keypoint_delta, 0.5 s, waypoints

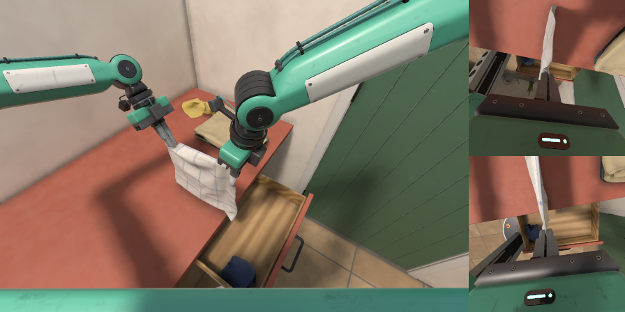R 4 369 279, -16 98 8, 56 2 83, 2. L -191 393 408, 41 87 -29, 55 2 83, 2. Base. Head 0 48. Camera 1444, 0 75 67, 100 0 0

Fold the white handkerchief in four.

R534538549495498491490500483 L533536547489502487494500494 B500500500 E500500
